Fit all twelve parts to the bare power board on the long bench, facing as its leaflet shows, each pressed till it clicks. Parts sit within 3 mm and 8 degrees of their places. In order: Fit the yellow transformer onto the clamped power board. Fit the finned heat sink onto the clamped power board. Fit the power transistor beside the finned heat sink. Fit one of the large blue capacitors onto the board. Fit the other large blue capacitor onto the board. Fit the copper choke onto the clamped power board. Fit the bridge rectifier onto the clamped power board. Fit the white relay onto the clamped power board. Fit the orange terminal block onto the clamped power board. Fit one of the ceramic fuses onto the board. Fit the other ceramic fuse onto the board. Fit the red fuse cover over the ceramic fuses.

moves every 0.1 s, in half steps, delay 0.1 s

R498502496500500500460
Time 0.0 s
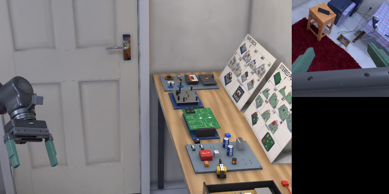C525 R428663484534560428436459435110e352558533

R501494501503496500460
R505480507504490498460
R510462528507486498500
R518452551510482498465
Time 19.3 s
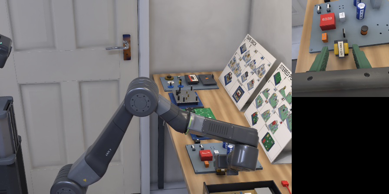C525 R570724575487561578599508510048e499641543

R497530516
R496520507
hold
hold
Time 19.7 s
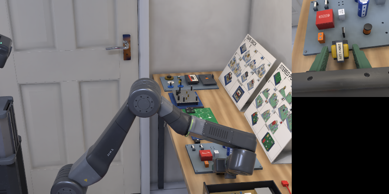C525 R570729578487561578599508510048e500642544

R499500499501500501460
R499502499501500501460
R499502499501500499460
hold
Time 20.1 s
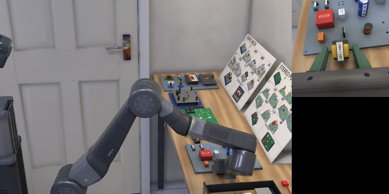C525 R570729578487560579599509510048e500642543

R500500497500500500460
hold
hold
hold
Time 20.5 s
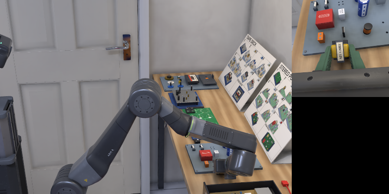C525 R570729578487560579599508510033e500642543

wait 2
R499482499
R499462501499500499500
R497446521494500497500
R497444545489500498500
R497460575487500496500
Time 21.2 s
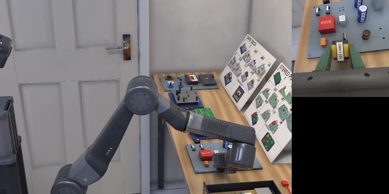C525 R570721581488563577599508510033e494638547

R496480596488498495500
R496492606490498496500
R496496606489500498500
R497496605487500496500
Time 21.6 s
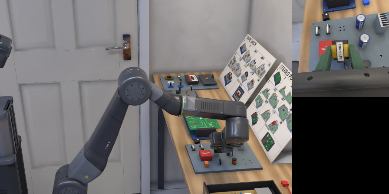C525 R569717602488570570599506510033e491636557

R496496606488500495500
R496496606488500495500
R494496605488500495500
R497494605488500495500
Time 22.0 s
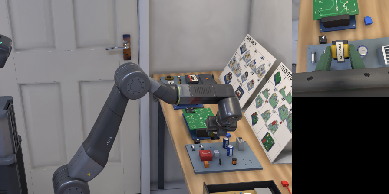C525 R569716626490577563599504510033e489637569

R497494605489500498500
R496496606489498498500
R496496606488498495500
R496494606488500495500
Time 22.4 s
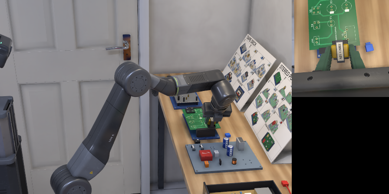C525 R568715649491583555599503511033e490642581

R494494605488500495500
R497496605488500495500
R497496605490500496500
R495498604490500496500
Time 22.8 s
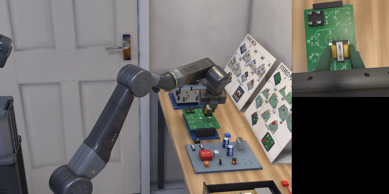C525 R568714672494588547599501510033e492651597

R495504592490500496500
R496516561491498498500
R497526527494498497500
R499520504
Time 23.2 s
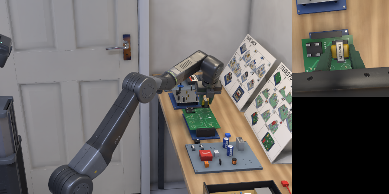C525 R568716689495591540599500511033e495661607

hold
hold
hold
R500500494
R502502491499500501500
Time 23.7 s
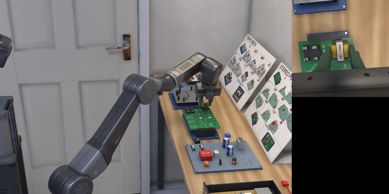C525 R568718689496592539599499511033e495663608

hold
R498504496
R497504497
R497508497
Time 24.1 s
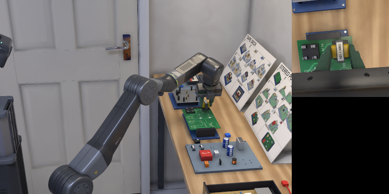C525 R568719689495592539599500511033e495663609

R498512496
R498514496
hold
R497504497
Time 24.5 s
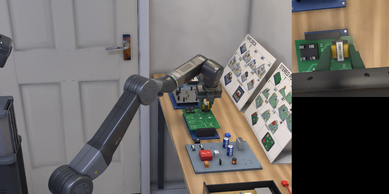C525 R568722689495592539599500511033e496664609

hold
hold
R497514500
R497524500
R497526500497500500500
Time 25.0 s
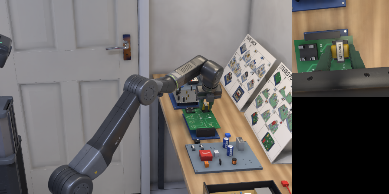C525 R568722689496592539599499511033e495663609

hold
hold
R499510499500500500500
R497496497501500501500
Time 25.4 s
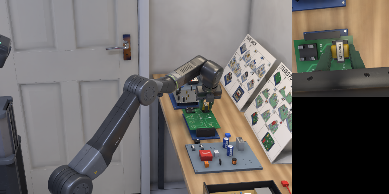C525 R568722689496592539599500511033e496664609

R498494496
hold
hold
R497494497501500501511
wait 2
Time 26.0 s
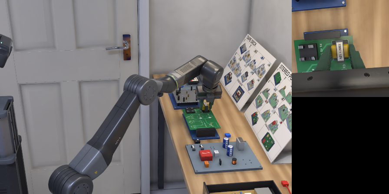C525 R568722689496592539599500511033e495663608

hold
hold
hold
R498494496
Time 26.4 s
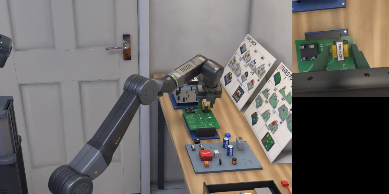C525 R568721689495592539599500511044e496663608

R498476496500496497500
R498466496499482489500
R498466496499460475500
R500472492497440465512
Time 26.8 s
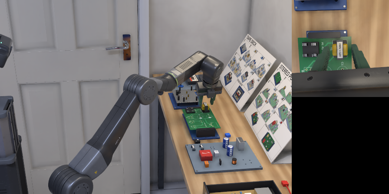C525 R569715689498592538596492526044e495662608

R503480484495430461500
R507490474494428459500
R511494464491428459500
R516494452491428459500
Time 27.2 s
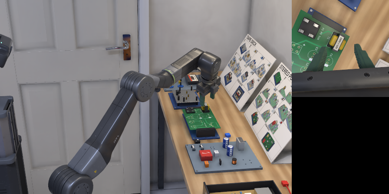C525 R571712684506594535564469570056e492657606

R520500445488428462500
R521502441485428463500
R518506444484430464500
R516506447484430464500
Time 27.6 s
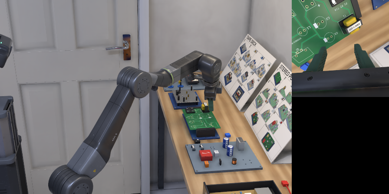C525 R575712672515594531510467594056e489651600

R516504450481428464500
R516504450478428464500
R517504451477428466500
R517504451476428467500
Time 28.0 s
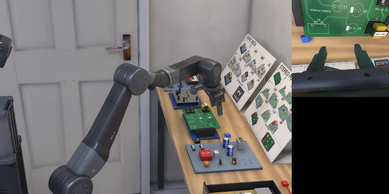C525 R578713663522593528460483590056e488647596

R514504451473428467500
R516504450471428466500
R516504450470428468500
R517504451469430472500
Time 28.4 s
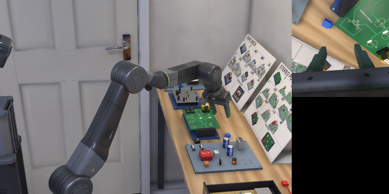C525 R583714652532592523415517550056e485643590

R516504452467430471500
R516504450466430472500
R516504450463430472500
R517504451462430474500
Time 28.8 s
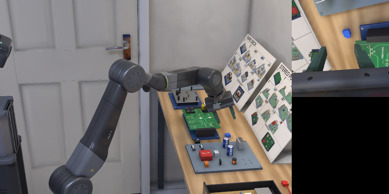C525 R587714642540590519409541495056e484640586

R517504451460432475500
R517502448460432475500
R516502450458434475500
R517506448456434477500
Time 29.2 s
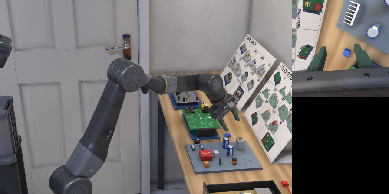C525 R590715632547587514434546441056e483638582

R518508444455436478500
R517510445454436480500
R515510457452436481500
R511514467452438481500
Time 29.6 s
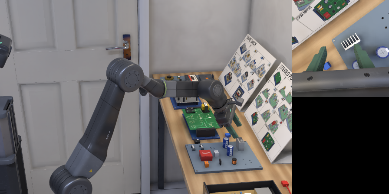C525 R594717621554584510478525406056e483637579

R506518478451440483500
R504514487461454486500
R501508496481478494500
hold
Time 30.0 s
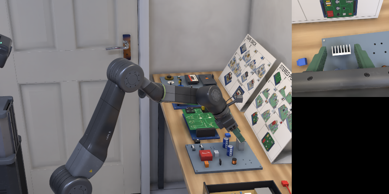C525 R596720618559580506511500401056e483637579

hold
hold
R500516497501500499500
R501530496
R500538497
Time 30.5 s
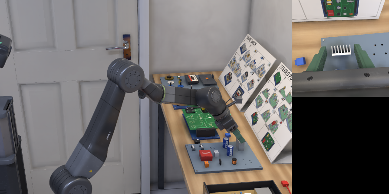C525 R596723618559580507511500401056e484638579

R500532497
R499522499
hold
hold
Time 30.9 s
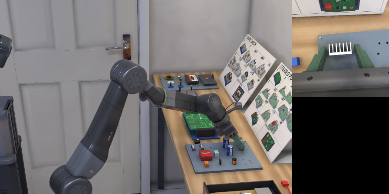C525 R596728618559580507511500401056e486639580

R500498497500500500460
R500500497500500500460
R499502499500500500460
hold
